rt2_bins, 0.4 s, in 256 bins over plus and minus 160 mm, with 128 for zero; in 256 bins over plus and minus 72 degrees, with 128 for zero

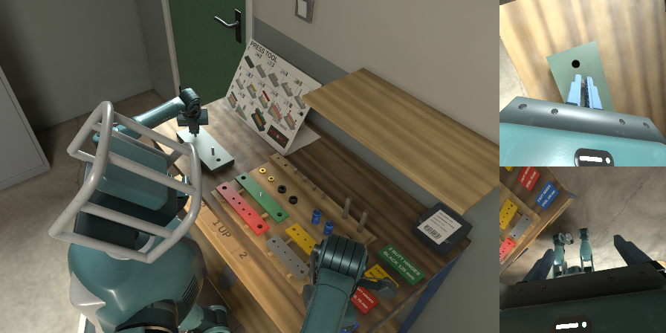R 374 -185 336, 0 0 -100, 0 -100 0, 110. L 153 724 58, 1 35 -94, 100 -4 0, 9. Base. Camera 194 -481 1055, 10 70 -71, 99 -14 0

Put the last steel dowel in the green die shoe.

0 128 128 128 128 128 128 0 128 128 129 128 128 128 255 128 128 128
